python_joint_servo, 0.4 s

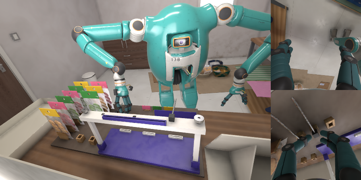R joints 52 100 -79 138 41 -52 24, 324 -378 819, 34 -7 -94, 61 78 16, 22, tips 0 -20 145, 12 19 147, -12 19 146. L joints 26 75 -92 116 -161 42 -7, 117 364 589, 0 0 -100, -1 -100 0, 126, tips 0 75 145, 12 -74 147, -12 -74 147. Torso joints 473. Base. Camera 909 -218 1298, -85 -10 -52, -1 98 -18
right.servo_j([0.900, 1.737, -1.374, 2.406, 0.719, -0.906, 0.417])
right.gripper.move(0.022)
right.move_thumb(0.000, -0.020, 0.145)
right.move_index(0.012, 0.019, 0.147)
right.move_middle(-0.012, 0.019, 0.146)
left.servo_j([0.449, 1.314, -1.597, 2.027, -2.815, 0.732, -0.115])
left.gripper.move(0.126)
left.move_thumb(0.000, 0.075, 0.145)
left.move_index(0.012, -0.074, 0.147)
left.move_middle(-0.012, -0.074, 0.147)
torso.move(0.473)
base.move(0.000, 0.000, 0.000)

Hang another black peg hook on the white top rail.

right.servo_j([0.896, 1.724, -1.375, 2.393, 0.709, -0.909, 0.419])
right.gripper.move(0.019)
right.move_thumb(0.000, -0.017, 0.145)
right.move_index(0.012, 0.015, 0.147)
right.move_middle(-0.012, 0.016, 0.146)
